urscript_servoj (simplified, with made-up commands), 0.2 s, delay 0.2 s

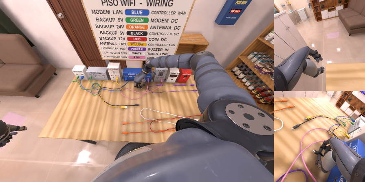R joints 77 47 -107 70 -53 56 109, 529 -265 18, -18 -7 -98, 18 98 -10, 0, tips 18 35 106, 19 57 108, 6 44 63, -10 42 57, -22 41 52. L joints 91 80 -107 130 -139 93 -35, 444 419 174, 35 -4 -93, -11 -99 0, 22, tips 14 -28 124, 23 -65 125, 7 -66 125, -10 -40 66, -22 -39 59. Torso joints 723. Base. Head -26 54. Camera 116 -32 625, 52 -25 -81, -44 -90 0
right: servoj([1.3380, 0.8174, -1.8610, 1.2242, -0.9201, 0.9704, 1.9048])
right: rq_move(254)
right: set_thumb([0.018, 0.035, 0.106])
right: set_index([0.019, 0.057, 0.108])
right: set_middle([0.006, 0.044, 0.063])
right: set_ring([-0.010, 0.042, 0.057])
right: set_little([-0.022, 0.041, 0.052])
left: servoj([1.5889, 1.4049, -1.8612, 2.2755, -2.4277, 1.6309, -0.6186])
left: rq_move(195)
left: set_thumb([0.014, -0.028, 0.124])
left: set_index([0.023, -0.065, 0.125])
left: set_middle([0.007, -0.066, 0.125])
left: set_ring([-0.010, -0.040, 0.066])
left: set_little([-0.022, -0.039, 0.059])
set_torso([0.723])
set_base([0.000, 0.000, 0.0000])
set_head([-0.4519, 0.9480])

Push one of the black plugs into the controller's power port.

right: servoj([1.3748, 0.7572, -1.8391, 1.1662, -0.9178, 1.1682, 1.7327])
right: rq_move(255)
right: set_thumb([0.019, 0.041, 0.104])
right: set_index([0.020, 0.051, 0.105])
right: set_middle([0.006, 0.045, 0.063])
right: set_ring([-0.011, 0.043, 0.056])
right: set_little([-0.021, 0.041, 0.052])
left: servoj([1.5889, 1.4058, -1.8613, 2.2764, -2.4282, 1.6308, -0.6184])
left: set_thumb([0.015, -0.028, 0.124])
left: set_little([-0.021, -0.039, 0.058])
set_base([0.000, 0.000, 0.0002])
